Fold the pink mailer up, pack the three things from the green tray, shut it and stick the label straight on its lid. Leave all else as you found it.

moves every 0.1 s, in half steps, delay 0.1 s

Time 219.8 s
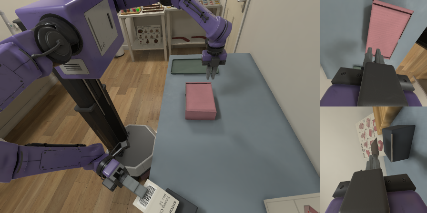C547 R479620275585510448491599505000e410539274 L550612397500600500400500509012e506535465

hold
R497498501
hold
hold
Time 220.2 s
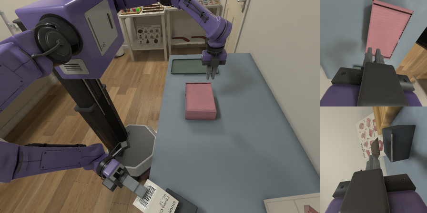C547 R479620275585510448491599505000e410539274 L550612397500600500400500509012e506535465

hold
hold
R519500543500496500500
R537502585500490500500
R556502621500488500500
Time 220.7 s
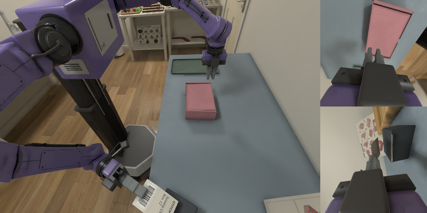C547 R479620276585510448491599505000e410539274 L550612397500600500400500509012e506535465

R560502630500486500500
R560502633500486500500
R560502633500484500500
R559502632500484500500e532584520
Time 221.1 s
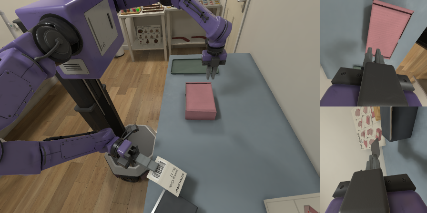C547 R488620296588510455491599504000e414550275 L550612397500600500400500509012e506535465

R559500632500486500500e534586526
R558502634500486500500e534590533
R558502634500486500500e539590541
R559502632500484500500e542588547
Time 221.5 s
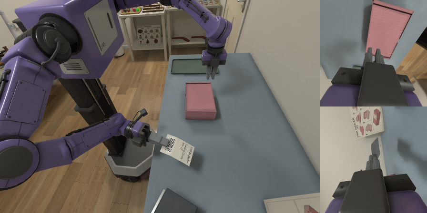C547 R498621318592510462490599503000e419564279 L550612397500600500400500509012e506535465

R559502632502484501500
R559502632502484501500
R560502633502484501500
R558502634500486500500e554574572
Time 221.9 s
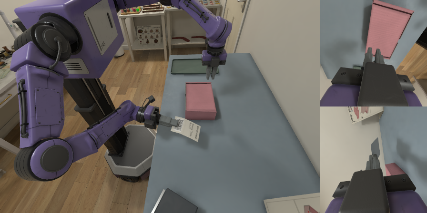C547 R508621340595510469490599503000e427578287 L550612397500600500400500509012e506535465

R559502635500486500500e552568578
R558502634500484500500e552562582
R558502634500484500500e556552584
R559502632500484500500e556544587
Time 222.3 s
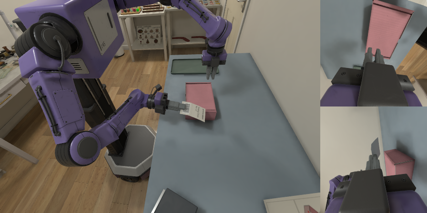C547 R517621361597510476490599502000e436590300 L550612397500600500400500509012e506535465

R559504632501484503500e558536593
R559504632501484503500e557528594
R555504626501486503500e554520592
R538502591500490500500
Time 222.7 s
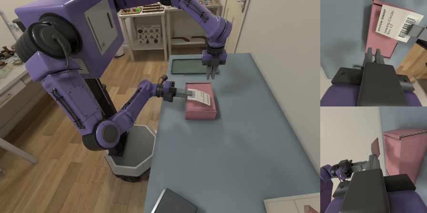C547 R527622383598510485490599501000e445597315 L550612397500600500400500509012e506535465

R520502550
R506500515500496500500
hold
R499500497
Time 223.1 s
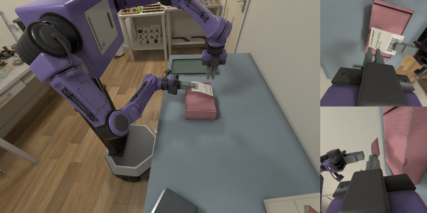C547 R532622395599510488490599501000e450599324 L550612397500600500400500509012e506535465

hold
hold
hold
hold
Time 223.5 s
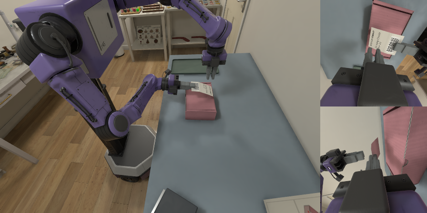C547 R532622395599510489490599501000e450599323 L550612397500600500400500509012e506535465

hold
R497518501502502501500 L496522495500502500507
R496532502502504501500 L492544491
R495542504 L486562488499504497500e498534487
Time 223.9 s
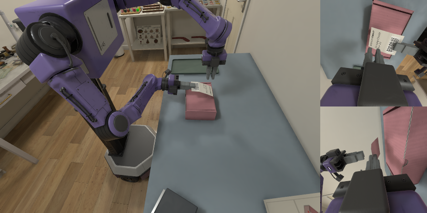C547 R532622394599510489490599501000e450599323 L550613397500600500400500509019e506535465

R497540501 L486566485e499536486
R497534501e494508510 L486566485500504496500e497536489
R496530500 L487566486500502496500e496534482
R495526502 L490566490500502496500e495538488
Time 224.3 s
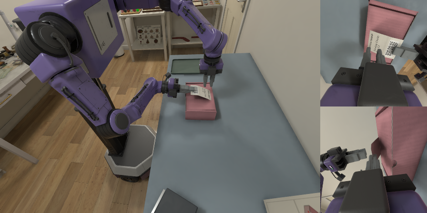C547 R532629395599511488489599502000e450599326 L548623395501600499401501511019e506541463

R496520500 L494562494e495536488
R497514501 L498556499
L500546500
L498538499
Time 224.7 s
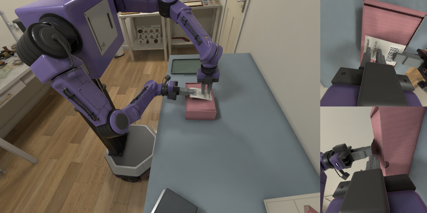C547 R531633395599511488489599502000e449601327 L547634393503600500401503511019e505547460

L500528500
R500498500 L499524502
R500496500501500498512
R500494500
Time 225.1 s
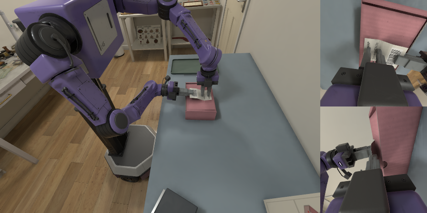C547 R531634395599512488488599501000e449601327 L546637393503600499401503511019e504549459

R494496499
R470494504
R440492508 L500512500
R421488510 L500502500
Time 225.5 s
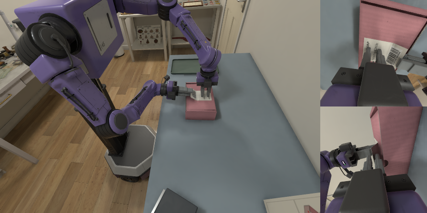C547 R529632395599511488489599502012e449601327 L546638393503600500401503511019e504549459

R417484501500502500540e456512484 L500488500
R437484462500502500540e458498453 L490476501
R460486413500502500540e464476418 L476464502
R480490374498500499540e471456389 L443470507
